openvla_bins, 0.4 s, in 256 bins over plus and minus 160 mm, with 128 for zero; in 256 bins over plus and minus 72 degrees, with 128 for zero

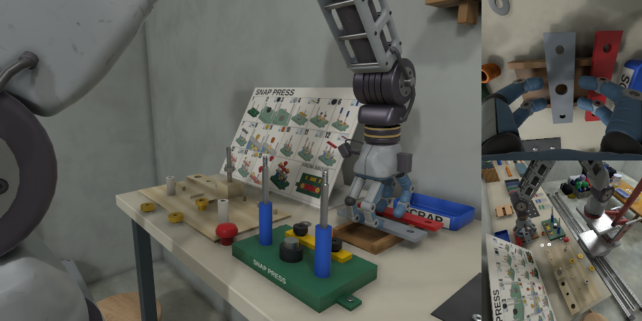R 258 111 639, 7 96 26, 81 -21 56, 47, tips 18 -32 131, 18 31 131, -18 31 131, -18 -31 131. Camera 1104, -2 -97 -22

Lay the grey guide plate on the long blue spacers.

128 134 130 129 128 128 96 128 128 128 128 128 128 128 128 128 128 128 128
